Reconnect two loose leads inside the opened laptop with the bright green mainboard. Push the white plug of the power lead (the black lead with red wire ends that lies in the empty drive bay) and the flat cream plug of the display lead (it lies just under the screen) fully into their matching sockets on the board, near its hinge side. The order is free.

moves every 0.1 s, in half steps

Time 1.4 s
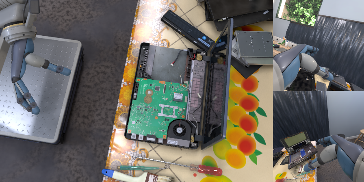C570 R454643302571550451443500418081t513490603i518589604m503590605r489590602e385559358 L500619406565517426426535443081t513510603i518411604m503411605r489410602e400560426

R498498501 L498498501
Lm500501500
Li498500500m500516499r500509501
Li496500500m500537488r500536496
Li496500500m501547468r502554473
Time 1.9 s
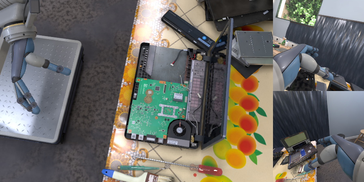C570 R455643302571550451443500418081t513490603i518589604m503590605r489590602e385559358 L500619406565517426426535443073t513510603i515411604m503438600r489433602e400560426

Li497500500m502536463r502545457
Lm501516473r502521462
Lm501504488r501504480
Lm500502494
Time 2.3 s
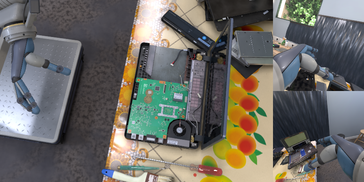C570 R455643302571550451443500418081t513490603i518589604m503590605r489590602e385559358 L500619406565517426426535443061t513510603i513411604m505463566r492467560e400560426

Lt500499500i500501500m500501496r500499495
L500506493503500501500t500492501i499509500m500500497r500499496
L503518482505500501500t500488496i500513494
L509538464514502503500t500485490i500515488
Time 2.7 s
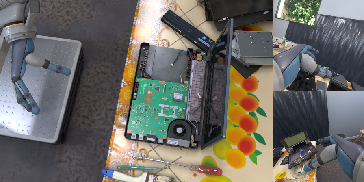C570 R455643302571550451443500418081t513490603i518589604m503590605r489590602e385559358 L501622403565520427426536444044t513500603i513424602m505463563r492466555e402560426

L516558449519502505500t500487487i500511488
L520572437523502507500t500489490i500510493
L523578433526500508500t501489495i501510498
L523580430527502507500t501490498i501509499
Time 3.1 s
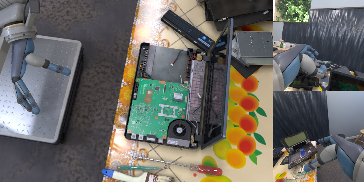C570 R455643302571550451443500418081t513490603i518589604m503590605r489590602e385559358 L506639390563536431423542452023t513486591i513437592m505463563r492466555e415564422

L523580430526502508500t501490499i501506499
L523580430526502508500t500496499i501504498m500500499r500500499
L522578428526502508500t500500499i501505500m500500499r500501500
L523578430526502508500t500498500i500502500r500500501
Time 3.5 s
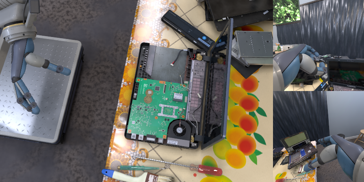C570 R455643302571550451443500418081t513490603i518589604m503590605r489590602e385559358 L511656375559552439420546462014t514480590i515443591m505463562r492466555e429572412

L523580430528502509500t500496498i501509497m500500498r500500499
L524580432528502509500t500498500i500502500m500500501r500499500
L527578432527500507500t500499500m500500501
L531578435527500507500t501495499i501504499m501500500r500500499
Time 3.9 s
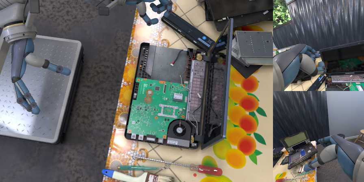C570 R454643302571550451443500418081t513490603i518589604m503590605r489590602e385559358 L517675360555567451417548472010t514477590i515446591m505464562r492466555e439583400

L533580434528502509500t501499501i500499501m500500501r500500501
L534580435530502510500t501496499i501504499m500500499r500500499
L534578435528502509500t500501501i499497501m500500501r500500501
L534578435528502509500i499498501
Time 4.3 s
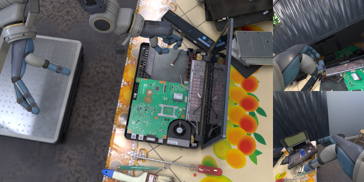C570 R454643302571550451443500418081t513490603i518589604m503590605r489590602e385559358 L525693347550580466413547484006t515474590i515448591m505464562r492466555e445597386

L533580434528502509500i499497501m500500501
L531578435528502509500
L531574439527502507500
L526560450522502505500
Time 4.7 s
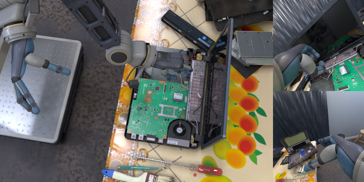C570 R455643302571550451443500418081t513490603i518589604m503590605r489590602e385559358 L532710334544588482410544494008t515475590i515446592m505464562r492466556e446614372

L517542462516500504500e506558475
L508522479509500504500e511534496
L503508493
hold
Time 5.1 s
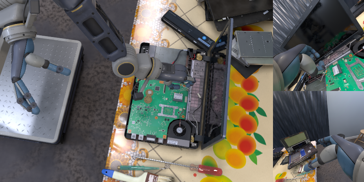C570 R454643302571550451443500418081t513490603i518589604m503590605r489590602e385559358 L533715330542590487409542497008t515475590i515446592m505464562r492466556e447623369

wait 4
L499496503
L498494504
L499496503
hold
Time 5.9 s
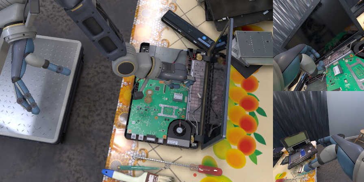C570 R455643302571550451443500418081t513490603i518589604m503590605r489590602e385559358 L533714330542590487409542497008t515475590i515446592m505464562r492466556e447622369

hold
L503500501496494500500
L506504499490488503500
L511508498486480508500
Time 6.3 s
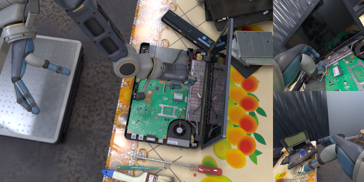C570 R455643302571550451443500418081t513490603i518589604m503590605r489590602e385559358 L534715330542590486409541492008t515475590i515446592m505464562r492466556e447623369

L515512498481474511500
L519512496478472511500
L519512496478472511500
L517512494478472511500
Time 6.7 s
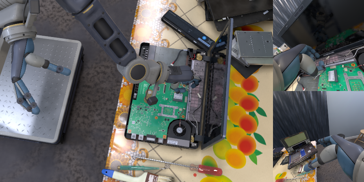C570 R455643302571550451443500418081t513490603i518589604m503590605r489590602e385559358 L538718329537591481410530468008t515475590i515446592m505464562r492466556e450629370

L519512496480472510500
L519510496480472510500
L520512498478472511500
L519512496478472511500
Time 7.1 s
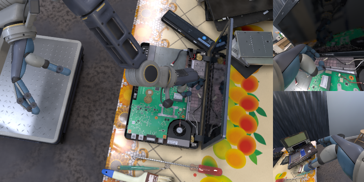C570 R454643302571550451443500418081t513490603i518589604m503590605r489590602e385559358 L542721327535590474417517446008t515475590i515446592m505464562r492466556e454637372

L519512496478472511500
L516512495480476510500
L517516497484480508500
L512518497490486503500
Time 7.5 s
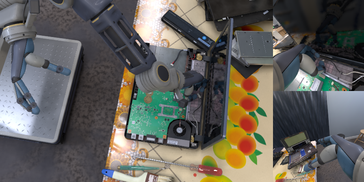C570 R454643302571550451443500418081t513490603i518589604m503590605r489590602e385559358 L546724326534589468428502431008t515475590i515446592m505464562r492466556e456649374

L509520499497494502500
L504514500
L500508500
L498502501
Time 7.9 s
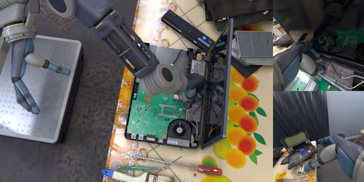C570 R455643302571550451443500418081t513490603i518589604m503590605r489590602e385559358 L548728326533588467430500429008t515475590i515446592m505464562r492466556e455657374

L498500501
hold
hold
L497500502
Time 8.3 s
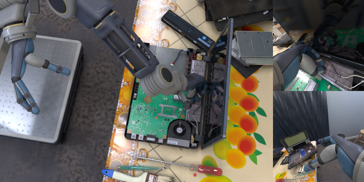C570 R454643302571550451443500418081t513490603i518589604m503590605r489590602e385559358 L548728326534588467430500429008t515475590i515446591m505464562r492466556e455657374

L496502500
hold
Lt499501501
L497502502
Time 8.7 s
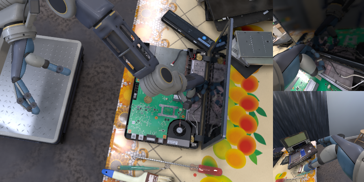C570 R455643302571550451443500418081t513490603i518589604m503590605r489590602e385559358 L548728326534588467430501429008t515475590i515446591m505464562r492466556e455657374

hold
hold
Li500499501
L496500500t499496501i500504501
Lt499496500
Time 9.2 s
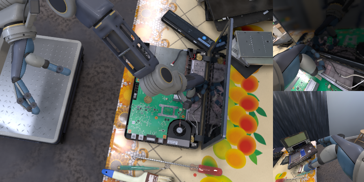C570 R455643302571550451443500418081t513490603i518589604m503590605r489590602e385559358 L548728326534588467430500429006t515474591i515447592m505464562r492466556e455656374

Li500505500
L498502501i501506500
Lt500498500
Li501505500
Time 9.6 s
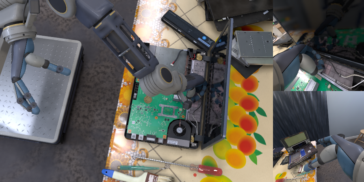C570 R454643302571550451443500418081t513490603i518589604m503590605r489590602e385559358 L548728326534588467430501429000t515471590i516453592m505464562r492466556e455656374

Lt500497500i501505499
Lt499496500
hold
Lt499500500i500501500
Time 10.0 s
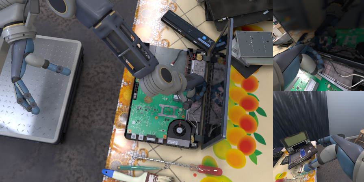C570 R454643302571550451443500418081t513490603i518589604m503590605r489590602e385559358 L548728326534588467430500429000t515469591i516456592m505464562r492466556e455656374

Lt500498498i500503498m500500499r500500499
Lt501496497i501506496m500500497r500500497
Li501505497
L497496502t500494498i501505497m500500497
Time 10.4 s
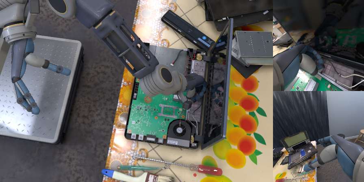C570 R455643302571550451443500418081t513490603i518589604m503590605r489590602e385559358 L548728326534588467430500429000t516470590i517457591m505463560r492466553e455657374

L496490500m500500497r500500498
L493486500499508498500t500495499i500504498r500500498
L491486501499516498500t499497499i499503499m500500497r500500498
L488490503500524500500t499498499r500500498
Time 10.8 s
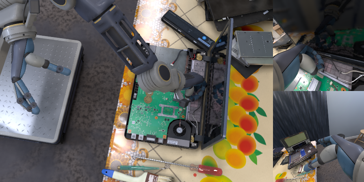C570 R455643302571550451443500418081t513490603i518589604m503590605r489590602e385559358 L546726326531588465424501435000t515470591i516456592m505463556r492466551e457649375

L484494500500528500500r500499499
L484494500500526500500
L487494501501520502500m500500501
L491496501499512503500
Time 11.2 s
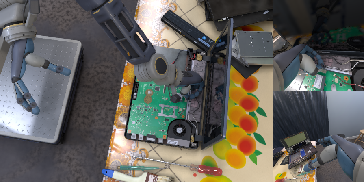C570 R454643302571550451443500418081t513490603i518589604m503590605r489590602e385559358 L543725326524589460414501448000t515470591i516457592m506463556r492465550e458640377

hold
hold
hold
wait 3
L499498498
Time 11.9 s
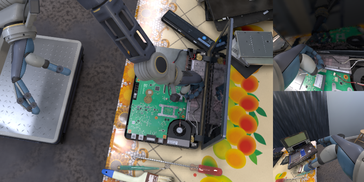C570 R455643302571550451443500418081t513490603i518589604m503590605r489590602e385559358 L543725326524588460414500449000t515470591i516457592m506463557r492465550e458639378

hold
hold
L498498501499500498500
hold
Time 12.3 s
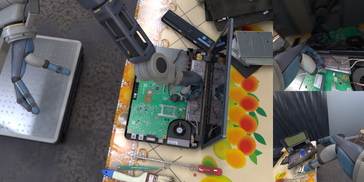C570 R455643302571550451443500418081t513490603i518589604m503590605r489590602e385559358 L543726325524588459414500449000t515470591i516457592m506463557r492465550e458640378

Rt515507502i501506498m500503500
Rt540532497i502517491m500513497r499506498 L498496501
Rt550558483i503524485m500523493r498518492
Rt533575466i504526480m500529487r497522488
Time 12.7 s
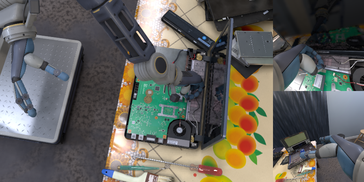C570 R455643302571550451443500418074t550516602i519603598m503602603r489597600e385559358 L543725325524588459414500449000t515470591i516457592m506463557r492465550e458639377

Rt501569462m500523487r497523484
Rt485545474
Rt483522488i500503497m501508492r499505496
Rt491505499i497492507m500498501r500498501
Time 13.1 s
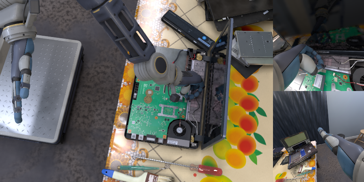C570 R455643302571550451443500418027t553583564i522619583m503625590r486619585e385559358 L543725325524588459414500449000t515470591i516457592m506463557r492465550e458639377

Rt494490507i492466522m499469515r500481512
Rt490477511i493439523m500426507r503439510
Rt481466507i496432512m502420476r505421481
Rt473463498i499455502m502444461r505439459
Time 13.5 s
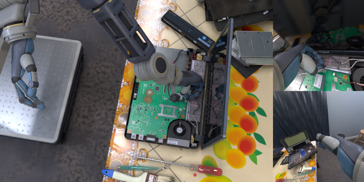C570 R455643302571550451443500418000t540565574i514565608m503557597r489559596e385559358 L543725325524588459414500449000t515470591i516457592m506463557r492465550e458639377

Rt480474494m502480469r503474460
Rt487484494
Rt495495497m500499494r500500494
R498500501i500497499r500500498 L498498501502502499500
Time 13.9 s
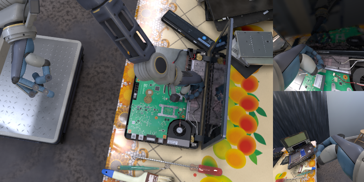C570 R455643302571550451443500418000t519539568i514545606m505537565r492534557e385559358 L543725325524588459414500449000t515470591i516457592m506463557r492465550e458639377

R505508501497496502500t498498499i500496499m500500497 L495498499502508499500
R517520501492490502500 L492498495500516500500
R532538502489482504500 L492498495501522502500
R544552504484476508500 L492498495503526501500
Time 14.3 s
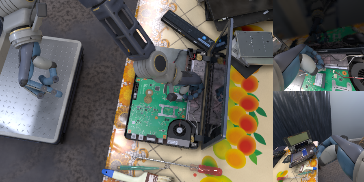C570 R459648302573549453449495414000t518537568i514541605m505537562r492534556e393561357 L542726325520589458409500458000t515470591i516457592m506463557r492465550e458638379

R551560504481472507500i500499500 L490498495502528499500
R554564505479470508500 L489498493500528500500
R556566504479470508500 L489498493501528502500
R556564504479470508500 L491496493503528501500
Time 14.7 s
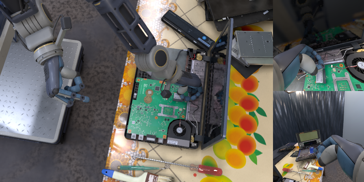C570 R471662303579548462469478407000t517537567i514540605m505537562r492534556e416571353 L540726323511589456402501478000t515470591i516457592m506463557r492465550e459636381

R556564504479470508500 L491496493502528499500e504496507
R556564504479470508500 L490498492500528500500
R556564504479470508500 L488498491501528502500
R554564505479470508500 L490500495501526502500
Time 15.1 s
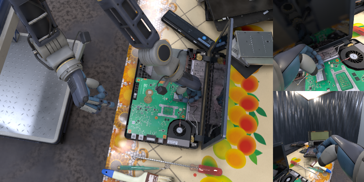C570 R483676304583548473491463408000t517537567i514540605m505537562r492534556e436586350 L538726321501590456400501498000t515470591i516457592m506463557r492465550e461635383

R554562505479470508500 L491500496498526501500e524514544
R554560505479470508500 L492502498494526501500
R549552503479472508500 L493502500490526503500i501503498
R543544505479472508500 L492502498488526503500i501502498
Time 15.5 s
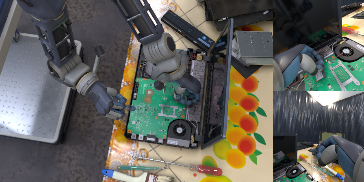C570 R495689305585550484514449415000t517537567i514540605m505537562r492534556e447602348 L536727320491588454401499517000t515470591i516457592m506463557r492465550e467641395

R536536506479470508500 L497498502488524503500
R532528506479470508500 L495498499488524503500
R529526506480470510500 L496498505489518502500t500497498
R530524508480470510500 L497498507491510501500
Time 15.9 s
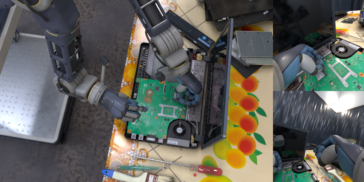C570 R503696307584554495535439429000t517537567i514540605m505537562r492534556e452611347 L536727320482584448405500532000t515470591i517457591m506463557r492465550e471656410

R527524507481472507500 L499500505496494500500
R527524507481472507500 L501502509500482500500i500502500
R525522506484476508500 L498498508502480499500
R522518505485478507500 L498500508502484499500
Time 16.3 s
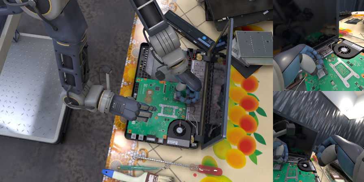C570 R509702309581559504551433447000t517537567i514540605m505537562r492534556e455618347 L536727321487583446403500524000t515470591i516457592m506463557r492465550e471647406

R521516504485480507500 L501498509500486500500i500502499
R524520504483476506500 L502494508500490500500
R527524507481472507500
R531526509479472508500
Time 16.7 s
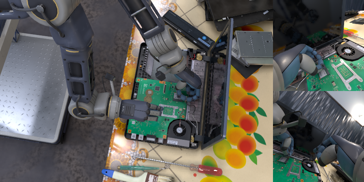C570 R514707310577563510562430466000t517537567i514540605m505537562r492534556e457624347 L537727323490583445402500517000t514470590i516457592m506463557r492465550e466639395

R531524509479472508500 L498498501
R531524509480470510500 Lt501498499
R530526508480470510500e508538502
R532524506479472508500e509540507
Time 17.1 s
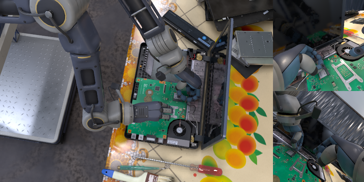C570 R521713312569570516572431491000t517537567i514540605m505537562r492534556e459632347 L537727323490583445402500517000t515470590i516457592m506463557r492465550e467639395

R531524509479472508500 L496498500
R531524509479472508500
R528524509481474507500
R522516505485478507500
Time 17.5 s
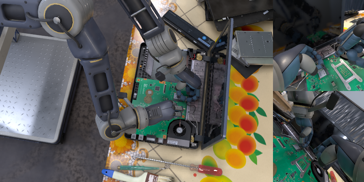C570 R528719313561577519575436516000t517537567i514540605m505537562r492534556e460640347 L537727322490583445402500517000t515470590i516457592m506463557r492465550e466638394

R514510503490486503500
R507504503495494503500
R501500502498498501500
hold
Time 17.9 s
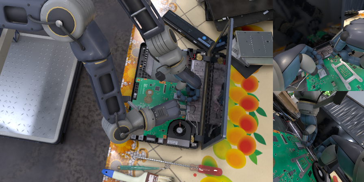C570 R530721314558579519575439525000t517537567i514540605m505537562r492534556e460642347 L537727322490583445402500517000t515470590i516457592m506463557r492465550e466638394

hold
R498496501
hold
R498494501
R498494501
hold
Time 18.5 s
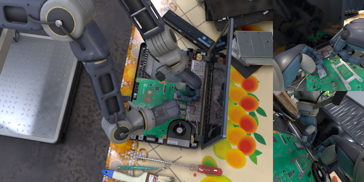C570 R530721314558579519575439524000t517537567i514540605m505537562r492534556e460641347 L537727322490583445402500517000t515470590i516457592m506463557r492465550e466638394

hold
L497500502494510494500
L497502502490520492500
L498504504493516492500e510522520
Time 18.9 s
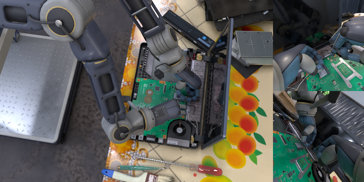C570 R530720314558579519575439524000t517537567i514540605m505537562r492534556e460641347 L537727322489582443403504524000t515470590i516457592m506463557r492465550e468641397

L498504501
hold
R498496501 L497500502498502501500
Lt500496499i500504498
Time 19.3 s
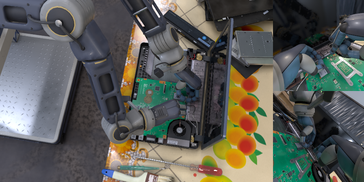C570 R530720314558579519575439524000t517537567i514540605m505537562r492534556e460641347 L537728322488581442404506527000t515470590i516457592m506463557r492465550e468642397

L497498502500500500500t500496498m500500499
Lt500495498i501505497r500500499
Lm500499498
Li501504498
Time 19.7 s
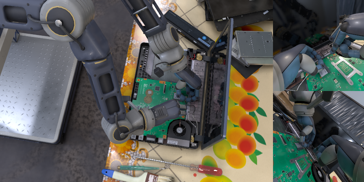C570 R530720314558579519575439524000t517537567i514540605m505537562r492534556e460641347 L537728323488581442404505527000t514470591i516457592m506463556r492465549e468642398

L497500502496500498500
L497502502494500494500i501504498
Lr500499499
R498498501 L498502501499500498500t501494497i501505497
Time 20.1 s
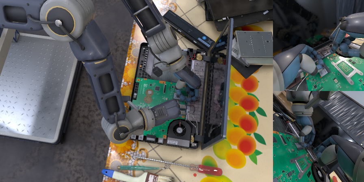C570 R530720314558579519575439524000t517537567i514540605m505537562r492534556e460641347 L537728323490580440404509527000t514470591i517457592m506462555r492465549e468642397

Lm500500499r500499499
Lt500493497i500506497r500500499
Lt500493497m500500498
Lt501495497i500505497m500500499
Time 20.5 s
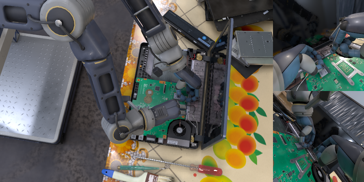C570 R530720314558579519575439524000t517537567i514540605m505537562r492534556e460641347 L537728322490580440404509527000t514470591i516458592m506462554r492464547e468642397

Lt501498499i501502499m500500501
Lt501501499i501499500m500500501
Lt500503500i500496501
Lt500505500i501494501
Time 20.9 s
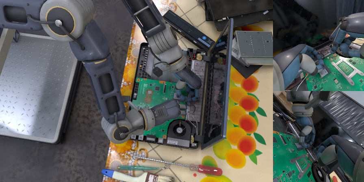C570 R530720314558579519575439524000t517537567i514540605m505537562r492534556e460641347 L537728322490580440404509527000t515471591i517457592m506462554r491464547e468642397

Lt500503500
Lt500501500
Lt500499500i501498500r500500501
Li500499500
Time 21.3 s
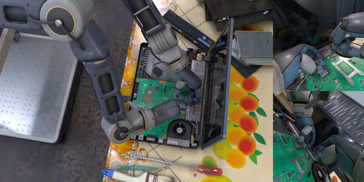C570 R530720314558579519575439524000t517537567i514540605m505537562r492534556e460641347 L537728322490580440404509528004t515474591i518452592m506462554r491464547e468642397

hold
hold
L496500500508498493500
L498498501515498486500
L500496500516498488500r500499500
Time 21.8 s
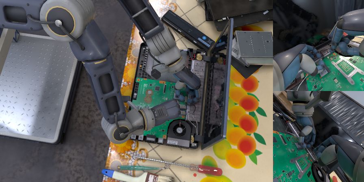C570 R530720314558579519575439524000t517537567i514540605m505537562r492534556e460641347 L537728323495583445405512527003t515473591i518452592m506462554r491464548e466640393

L502496499509498492500
L502496499
L503496501502500499500
Li500498500m500500501r500501501
